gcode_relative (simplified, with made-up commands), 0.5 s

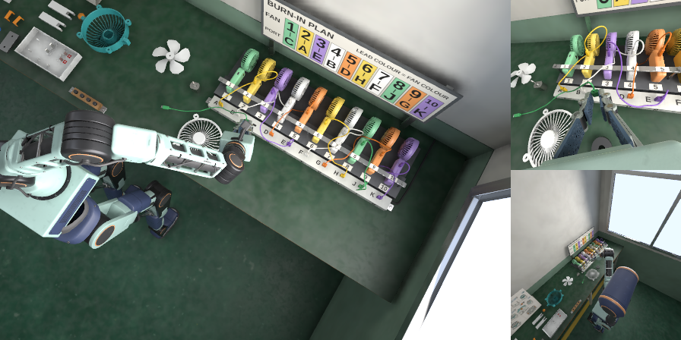R 493 -406 125, 64 24 -73, 35 -94 0, 15. Base. Camera 195 -645 1232, 16 12 -98, 52 -86 -1

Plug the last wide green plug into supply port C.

G91 G1 X19.2 Y-6.8 Z-47.5 A-0.6 B0.1 C-17.4 S0.0
